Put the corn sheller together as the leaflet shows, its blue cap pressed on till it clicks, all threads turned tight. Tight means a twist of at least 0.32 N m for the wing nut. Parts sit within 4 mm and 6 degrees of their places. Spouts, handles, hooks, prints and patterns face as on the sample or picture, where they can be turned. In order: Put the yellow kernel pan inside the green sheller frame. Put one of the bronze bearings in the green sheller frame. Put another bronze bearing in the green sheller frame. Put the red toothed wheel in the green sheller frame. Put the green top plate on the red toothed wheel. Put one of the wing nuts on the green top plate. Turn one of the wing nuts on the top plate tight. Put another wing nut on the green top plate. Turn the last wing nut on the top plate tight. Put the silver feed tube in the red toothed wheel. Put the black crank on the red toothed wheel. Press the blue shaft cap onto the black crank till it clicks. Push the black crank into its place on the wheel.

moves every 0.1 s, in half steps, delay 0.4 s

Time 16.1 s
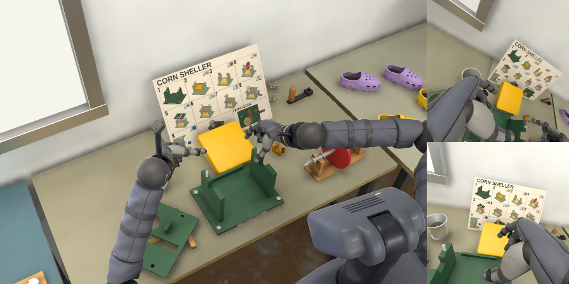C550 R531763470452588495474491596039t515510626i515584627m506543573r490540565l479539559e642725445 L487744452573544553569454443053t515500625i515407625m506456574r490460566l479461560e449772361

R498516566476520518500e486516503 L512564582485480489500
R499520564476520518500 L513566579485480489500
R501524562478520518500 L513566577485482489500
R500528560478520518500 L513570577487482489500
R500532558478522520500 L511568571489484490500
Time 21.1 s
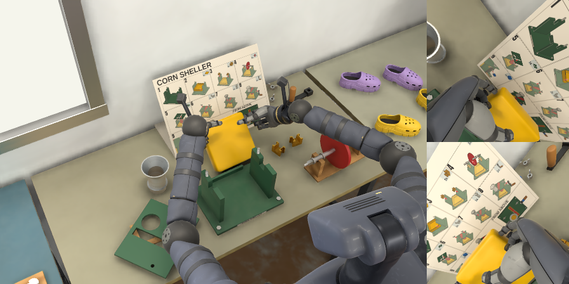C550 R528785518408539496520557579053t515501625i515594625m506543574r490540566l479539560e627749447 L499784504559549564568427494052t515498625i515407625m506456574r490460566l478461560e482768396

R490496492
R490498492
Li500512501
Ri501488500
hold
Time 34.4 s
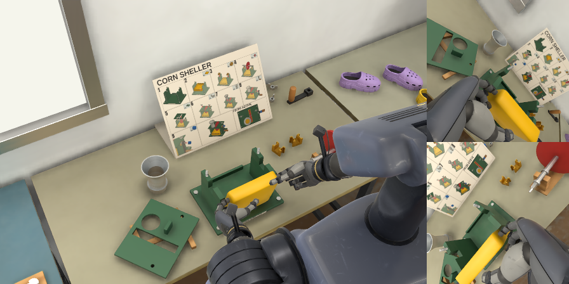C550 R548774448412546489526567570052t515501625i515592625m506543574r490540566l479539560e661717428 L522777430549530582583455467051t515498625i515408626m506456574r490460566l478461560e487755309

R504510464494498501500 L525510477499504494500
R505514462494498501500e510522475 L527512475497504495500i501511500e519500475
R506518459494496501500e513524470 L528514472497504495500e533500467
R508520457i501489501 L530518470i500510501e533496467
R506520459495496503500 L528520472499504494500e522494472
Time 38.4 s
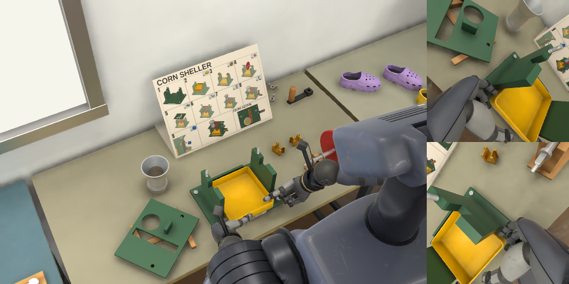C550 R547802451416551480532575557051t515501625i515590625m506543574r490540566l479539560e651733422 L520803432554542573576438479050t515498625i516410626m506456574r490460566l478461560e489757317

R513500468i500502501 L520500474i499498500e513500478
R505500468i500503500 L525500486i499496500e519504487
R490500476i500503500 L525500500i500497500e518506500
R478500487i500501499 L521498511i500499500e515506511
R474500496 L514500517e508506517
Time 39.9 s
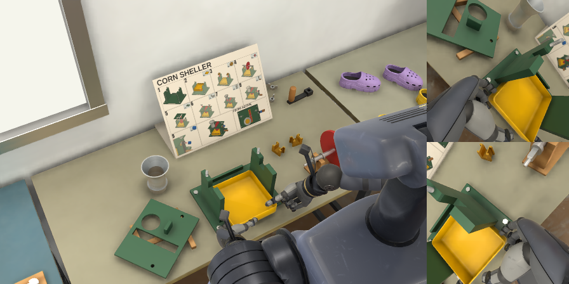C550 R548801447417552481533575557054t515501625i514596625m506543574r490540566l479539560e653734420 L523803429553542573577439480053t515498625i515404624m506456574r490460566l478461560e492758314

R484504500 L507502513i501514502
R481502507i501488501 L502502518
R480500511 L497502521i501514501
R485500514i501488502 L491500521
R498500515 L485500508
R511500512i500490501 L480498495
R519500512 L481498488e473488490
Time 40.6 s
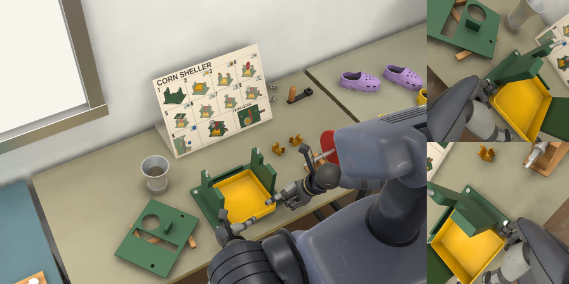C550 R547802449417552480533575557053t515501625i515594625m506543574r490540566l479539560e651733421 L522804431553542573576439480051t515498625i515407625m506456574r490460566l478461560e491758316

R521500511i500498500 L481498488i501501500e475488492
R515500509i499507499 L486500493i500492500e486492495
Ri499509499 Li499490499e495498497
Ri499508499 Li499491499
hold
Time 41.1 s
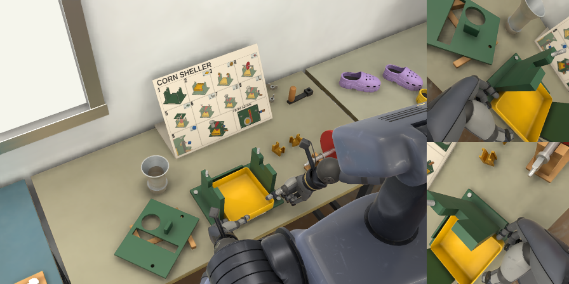C550 R549802452416550479531576557047t515501625i516583626m506543574r490540566l479539560e653732422 L517804431555541573575438478046t515498625i515419626m506456574r490460566l478461560e486756315

R500498498 L500500498
R503500489 L504500491
R509500479e513496495 L512500481
R517502469e520496491 L520500471
R519500460 L524502465
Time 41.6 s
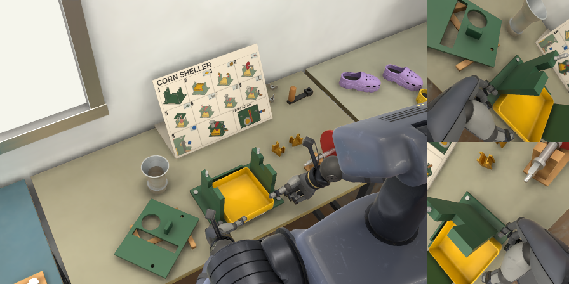C550 R551802453416550479531576557052t515501625i515592625m506543574r490540566l479539560e654731422 L516804430555541573575437478051t515498625i515408625m506456574r490460566l478461560e485755314

R510502456 L530500470
R499500461 L535500481
R482500469 L537500499
R470500479 L534502514e526512514
R471500493 L523502519e515510521
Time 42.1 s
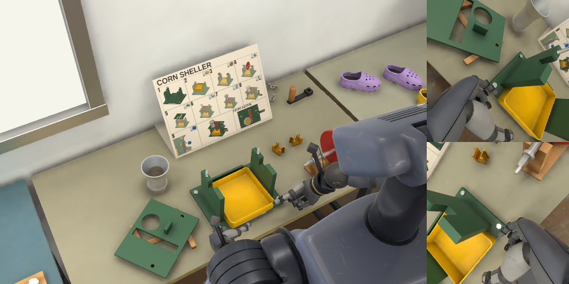C550 R554802447416550479531576557052t515501625i515592625m506543574r490540566l479539560e658731420 L519804424555541573575437478051t515498625i515408625m506456574r490460566l478461560e487755309

R478502503 L509500518e505506519
R484500512 L496500517e498504517
R489500515 L492500516e494502516
R490500517 L490498517
R492500516 L490500517
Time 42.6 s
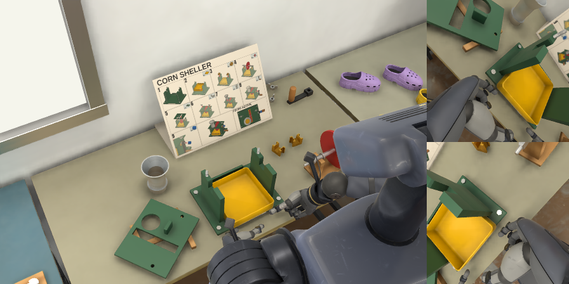C550 R549802440416550479531576557052t515501625i515592625m506543574r490540566l479539560e656734417 L528804424555541573575437478051t515498625i515408625m506456574r490460566l478461560e494757309

R493500514 L491502515
R495500512 L495500512
R496500507 L498498507
hold
hold
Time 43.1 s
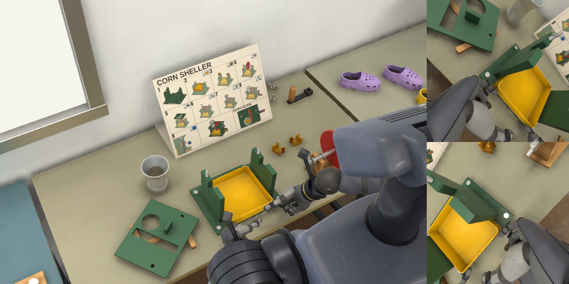C550 R546802444416550479531576556052t515501625i515592625m506543574r490540566l479539560e652735420 L526804429555541573575437478051t515498625i515408625m506456574r490460566l478461560e493758314

hold
R508496492 L501498487
R519494485 L502494475
R531484484 L496484466
R538474487e541476498 L489474462
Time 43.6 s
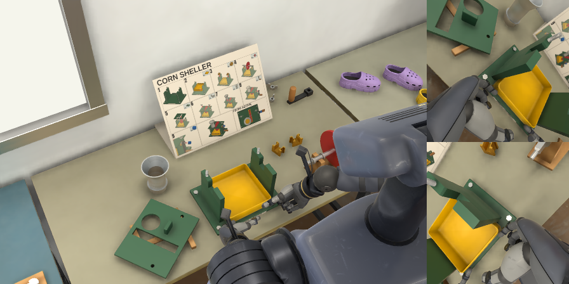C550 R545802445416550479531576557052t515501625i515592625m506543574r490540566l479539560e651735420 L526804431555541573575437478051t515498625i515408625m506456574r490460566l478461560e493758315

R540468494 L483466463e471482466
R537464501i500501500 L480462468e466480471
R539462507 L479456474e469480475
R545464507 L480450478e470480479
R562466508 L488432484e470482489
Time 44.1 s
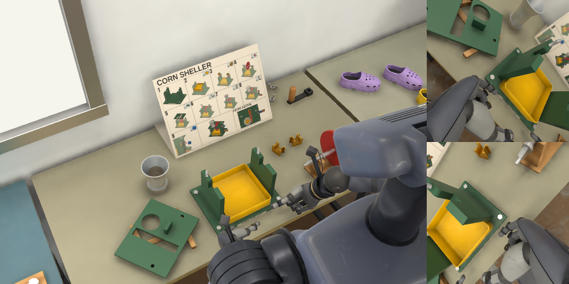C550 R552798442416550479531576557052t515501625i515592625m506543574r490540566l479539560e658732419 L524800423555541573575437478051t515498625i515408625m506456574r490460566l478461560e491756309

R578468508 L494416491e475488498
R589474511 L498412499e482494509
R596482512 L502420501e486500518
R598486513 L505442505e493504520
R596486512 L506464507
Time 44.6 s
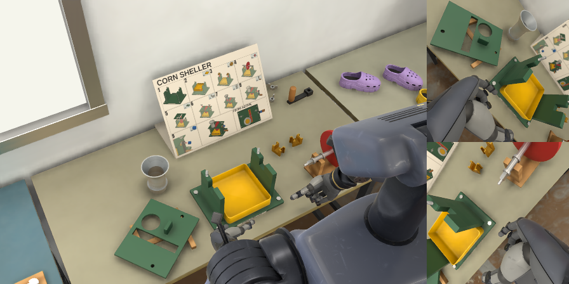C550 R569787444416550479532576557052t515501625i515593625m506543574r490540566l479539560e674719417 L519781417555541573575437478051t515498625i515408625m506456574r490460566l478461560e481750302

R587484512 L503484503
R577484510 L500496500
R555488507
R532494503
R513498501
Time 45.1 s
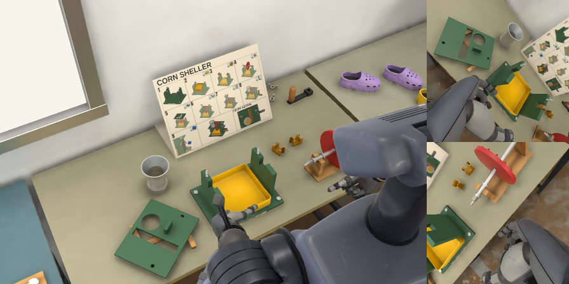C550 R593783447416550479531576557052t515501625i515593625m506543574r490540566l479539560e687704410 L520768418555541573575437478051t515498625i515408625m506456574r490460566l478461560e479751306

hold
hold
R500500500
hold
B503500493
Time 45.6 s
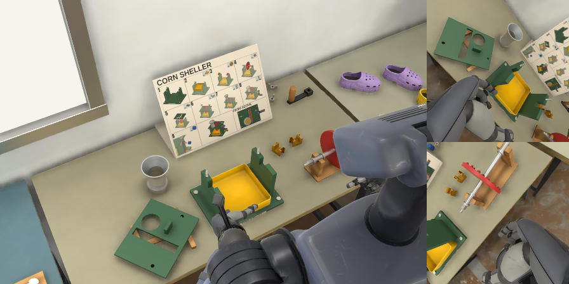C550 R603781448416550479531576557052t515501625i515593625m506543574r490540566l479539560e692696405 L520768418555541573575437478051t515498625i515408625m506456574r490460566l478461560e479751306

B509500482
B516500468
R501502504 L501502506 B522499456
B527499445
R502502501 B531498438
R502500500 L502500501 B534498432
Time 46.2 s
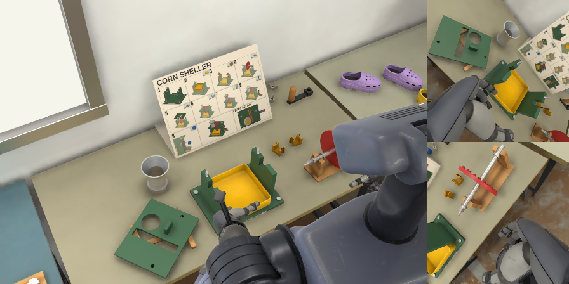C550 R608780450415550483534576555052t515501625i515593625m506543574r490540566l479539560e695696403 L523767423559540570574438474051t515498625i515408625m506456574r490460566l478461560e477751315

B536498428
B537497426
B537497425
B536497429
B533498435
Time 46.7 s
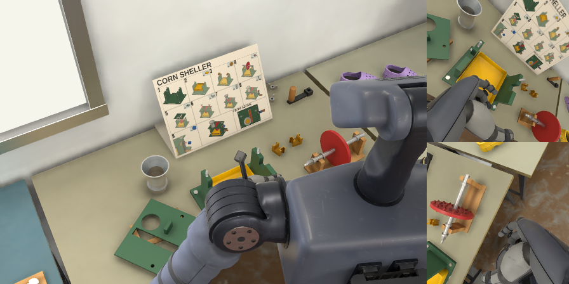C550 R630781455413550501545576546052t515501625i515593625m506543574r490540566l479539560e703696392 L541768447572541556567437459051t515498625i515408625m506456574r490460566l478461560e473751346

B529498442
B525498450
B520499460
B514499473
R498500500 L498498499 B508499485
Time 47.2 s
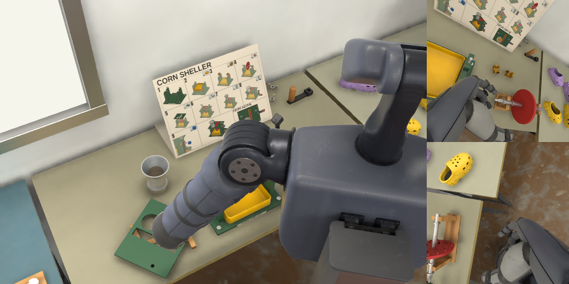C550 R657781455417550525556576532052t515501625i515593625m506543574r490540566l479539560e711696373 L570768471585541534553437443051t515498625i515408625m506456574r490460566l478461560e477751393

R496498501 L495498497 B505499497
B512500509
B525500521
B538501531
B548501541
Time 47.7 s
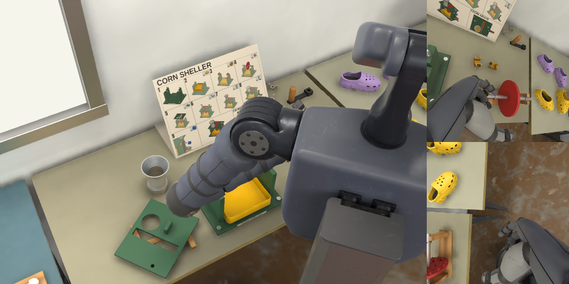C550 R669781453420550534559576526052t515501625i515593625m506543574r490540566l479539560e713696364 L584768479588541524546437437051t515498625i515408625m506456574r490460566l478461560e484751415

L501504512 B556502547
R497502505 B560503550
B560503550
B557502545
R500498498 B551502540
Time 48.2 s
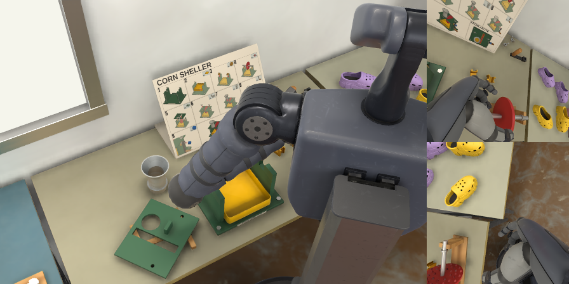C550 R666781480417550526556576532052t515501625i515593625m506543574r490540566l479539560e717696390 L578768497585541533552438442051t515498625i515408625m506456574r490460566l478461560e485751422

B541502535
B529501525
R500496492 B516501511
R502496489 B504501506
L502496491 B495501511
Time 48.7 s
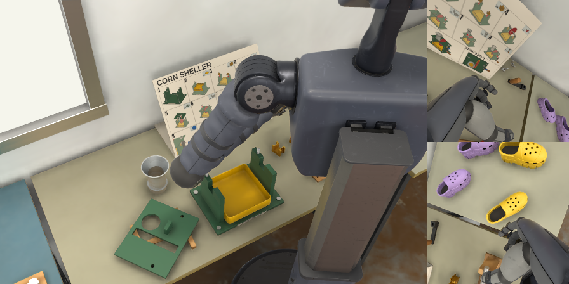C550 R653781524414550511550577541052t515501625i515593625m506543574r490540566l479539560e720696446 L564768527578541547561437452051t515498625i515408625m506456574r490460566l478461560e486751437

R502498493 B490500524
R500498498 L500500498 B486500538
L496502501 B483500550
R494500501 B480500559
L497498497 B478499568
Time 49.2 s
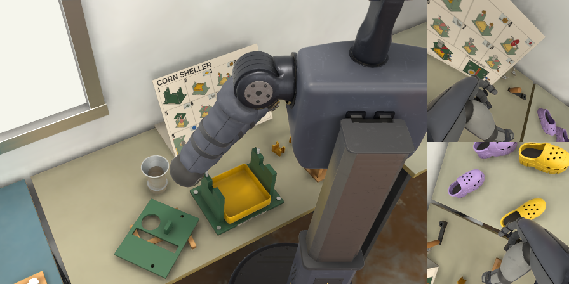C550 R648781532414550506547576544052t515501625i515593625m506543574r490540566l479539560e719696462 L559768529576541551564438455051t515498625i515408625m506456574r490460566l478461560e485751438

R500498498 B476499573
B474499575
B474499575
B476499574
B478499569
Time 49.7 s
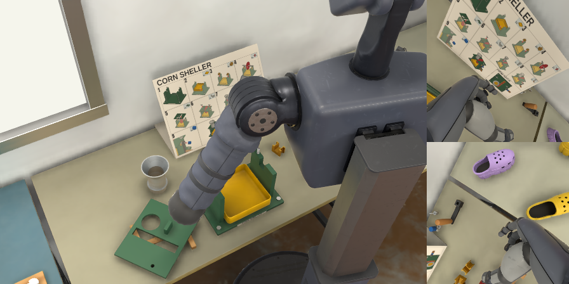C550 R625781533414550488537576553052t515501625i515593625m506543574r490540566l479539560e711696478 L539768511563541566572437470051t515498625i515408625m506456574r490460566l478461560e486751409

B480499561
B483499551
R502500501 B486499539
B491500526
L501502504 B496500512
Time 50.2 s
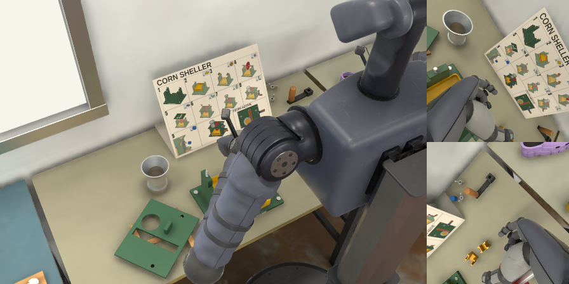C550 R598781528421550466522576561052t515501625i515593625m506543574r490540566l479539560e695696498 L521768484543541581577437490051t515498625i515408625m506456574r490460566l478461560e497751371

R503502503 L501502506
hold
hold
hold
hold
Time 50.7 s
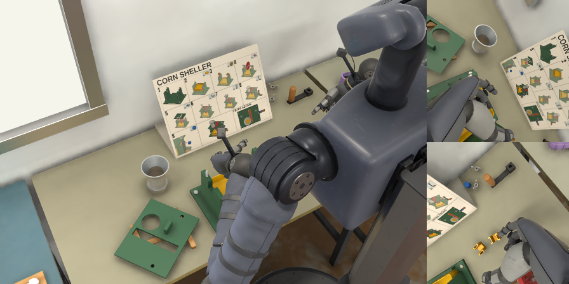C550 R588781523425550457515576563052t515501625i515593625m506543574r490540566l479539560e685696506 L516768471534540585578437499051t515498625i515408625m506456574r490460566l478461560e506751354

L500500498
hold
hold
hold
R493500506500502502500 L491492506496502501500
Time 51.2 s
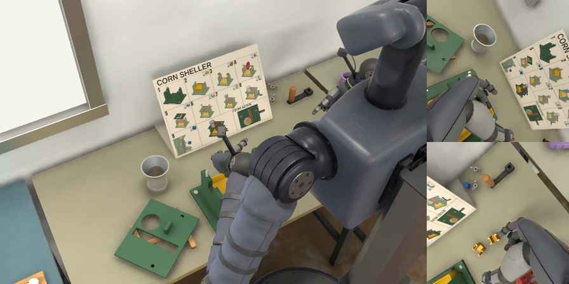C550 R588781524425550457515576563052t515501625i515593625m506543574r490540566l479539560e686696505 L516768472534541585578437499051t515498625i515408625m506456574r490460566l478461560e506751354

R481502517503504503500 L480486517493502504500
R467504535505506505500 L457492535487506505500
R453506551508508506500 L436504551481508505500
R441506562510512508500 L422514560478508503500e439490579
R436504565513514509500 L416524562478508501500e441484578
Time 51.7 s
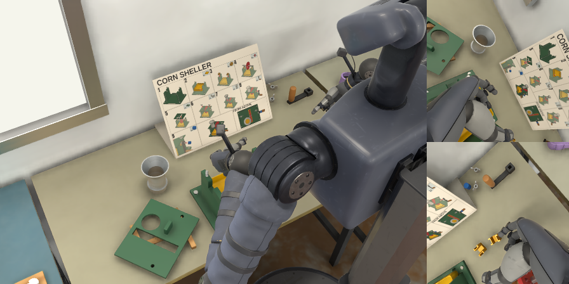C550 R587781525424549458515576563052t515501625i515593625m506543574r490540566l479539560e685696506 L515767473534542584578438499051t515498625i515408625m506456574r490460566l478461560e505751355

R436500567515516511500 L414528560479510499500e450480574
R436500567515516511500 L414526560483510496500e458478572
R434502568515516511500 L414522562486508493500e464476573
R434508568515516509500 L413520565489508488500e469476576
R441514560512514507500 L416518570494508483500e474474578
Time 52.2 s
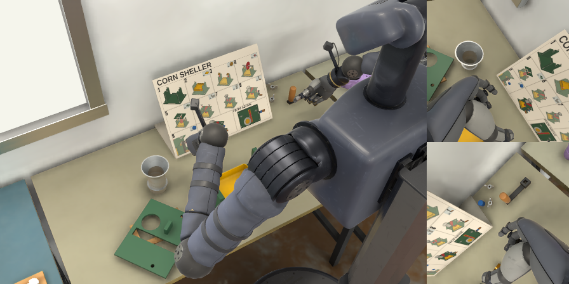C550 R572782541417547470516571568052t515501625i515593625m506543574r490540566l479539560e677706510 L496771487539558572580441504051t515498625i515408625m506456574r490460566l478461560e492750374

R448518550510510506500 L419518571498508482500
R463516534507508504500 L430526567502510481500
R478512520 L446536557506508482500
R492508508502502500500 L468536537505504486500
L484530518502502493500
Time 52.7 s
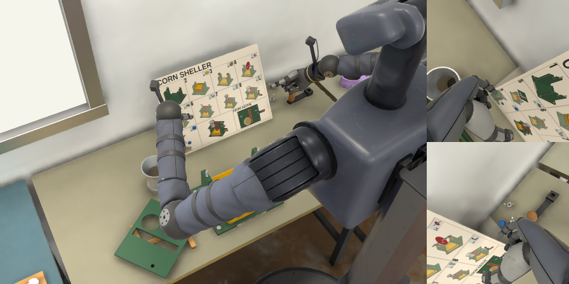C550 R554785560410541488520564575052t515501625i515593625m506543574r490540566l479539560e659721513 L471777507553558561572431503051t515498625i515408625m506456574r490460566l478461560e482741400

L493518506
L500506500
hold
hold
R495500497 L507502502
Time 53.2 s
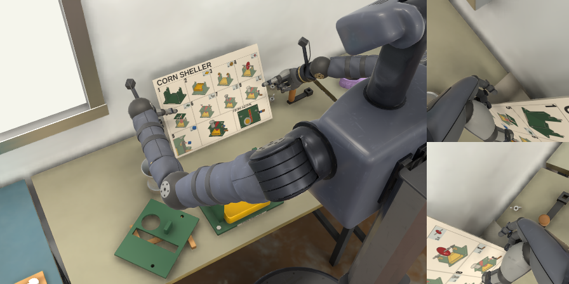C550 R550786563409541491521562576052t515501625i515593625m506543574r490540566l479539560e655723513 L463784516562550560564423497051t515498625i515408625m506456574r490460566l478461560e482737412

R488502493 L516502506
R478504485 L526504512
R474504478 L530504513
R480502476 L528504504
R493500479 L523502492
